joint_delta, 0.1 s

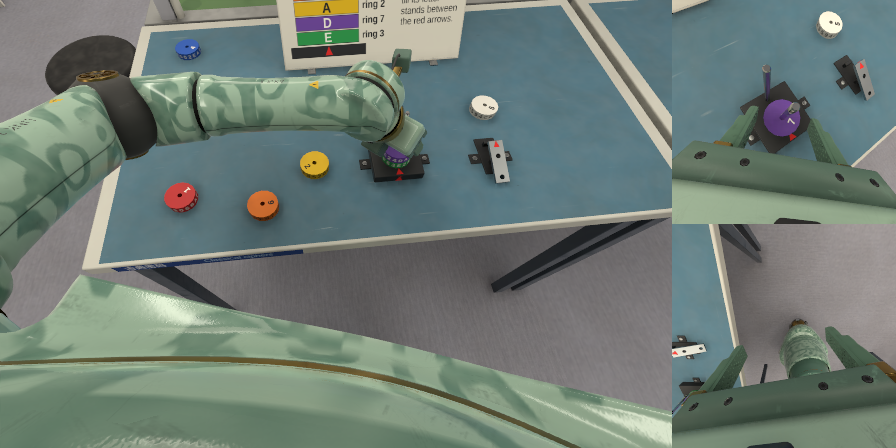R joints 130 92 -125 124 -127 108 -124, 340 -423 186, 0 0 -100, -84 -54 0, 110. L joints 68 19 -83 97 59 -80 78, 532 -12 84, 51 -26 -82, -45 -90 1, 70. Torso joints 348. Base. Head 12 64. Camera 123 13 543, 42 9 -90, 22 -98 0

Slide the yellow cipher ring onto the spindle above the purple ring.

L532523520573561426542500 B500500500
